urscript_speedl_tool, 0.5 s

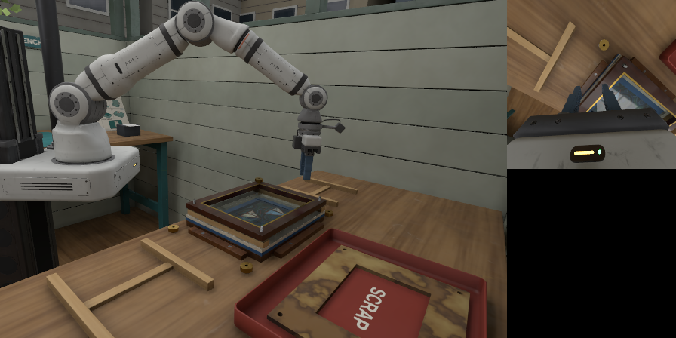R 170 232 851, 0 100 -1, 5 -1 -100, 39. Base. Camera 351, 1 26 97, 100 -5 0

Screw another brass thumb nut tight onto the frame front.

speedl(in_tool([0.121, 0.078, 0.028, 0.00, 0.02, -1.75]), a=5)
rq_move(164)
set_base([0.000, 0.000, 0.000])
